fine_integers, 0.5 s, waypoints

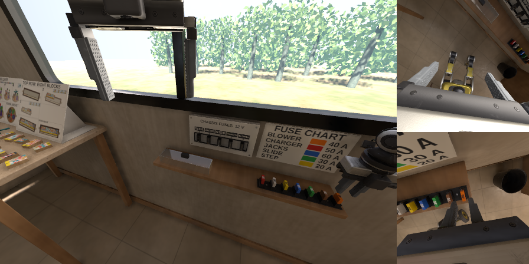R 338 -519 79, 8 -4 -100, -45 -89 0, 26. L 340 36 411, 0 0 -100, 0 -100 0, 110. Base. Camera 129 -11 458, 85 -11 -51, -12 -99 0
33776,-51928,7914,30332,-7297,1334,2627,33959,3628,41148,31411,4,7,11000,0,0,0

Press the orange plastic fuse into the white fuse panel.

34285,-52200,3358,30577,-7251,-45,2628,33970,3630,41149,31410,5,6,11000,-17,2,-1
